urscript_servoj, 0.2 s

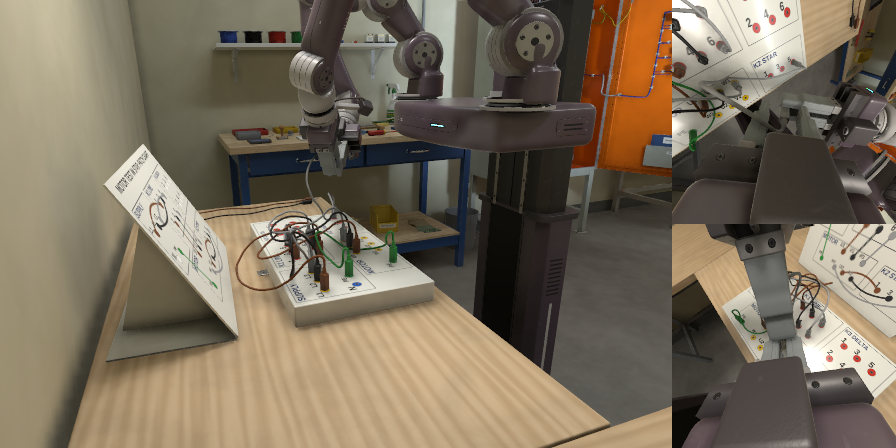R joints 11 35 35 133 -58 -64 -23, 330 -65 1019, 41 71 -58, 87 -50 -1, 12. L joints -20 39 9 111 55 44 -59, 343 -46 1039, -30 -50 -81, -40 -71 58, 40. Torso joints 836. Base. Camera 635 876 1210, -29 -90 -31, -95 32 -3
servoj([0.1838, 0.6105, 0.6039, 2.3200, -1.0200, -1.1250, -0.4077]) # right
rq_move(223) # right
servoj([-0.3420, 0.6803, 0.1592, 1.9448, 0.9682, 0.7615, -1.0340]) # left
rq_move(147) # left
set_torso([0.836])
set_base([0.000, 0.000, 0.0000])

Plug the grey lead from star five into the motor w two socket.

servoj([0.1840, 0.6108, 0.6046, 2.3198, -1.0207, -1.1262, -0.4093]) # right
rq_move(255) # right
servoj([-0.3475, 0.6822, 0.1631, 1.9445, 0.9799, 0.7554, -1.0421]) # left
set_base([0.000, 0.000, -0.0002])
